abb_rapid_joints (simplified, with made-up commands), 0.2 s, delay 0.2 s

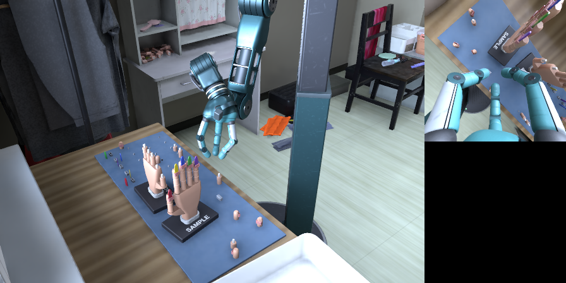R joints -68 18 128 49 -112 116, 151 403 189, 8 37 -93, 92 -38 -8, 27, tips 0 -22 152, 19 11 153, -19 11 153. Torso joints 683. Base. Camera -41 1267 783, 19 -82 -53, -98 -20 -4
MoveAbsJ [-67.8,17.6,127.7,48.6,-112.3,115.9], v10, fine, tool0;
g_MoveTo 27.1;
Set_thumb [0.0,-21.6,152.2];
Set_index [18.9,10.9,152.7];
Set_middle [-19.1,11.0,152.6];
Set_torso [683.1];
Set_base [0.0,0.0,0.0];

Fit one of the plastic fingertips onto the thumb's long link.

MoveAbsJ [-79.3,20.0,111.1,46.8,-111.6,98.6], v400, fine, tool0;
Set_thumb [0.0,-21.7,152.2];
Set_index [19.1,10.9,152.8];
Set_middle [-18.6,11.0,152.2];
Set_base [-0.1,0.0,0.0];
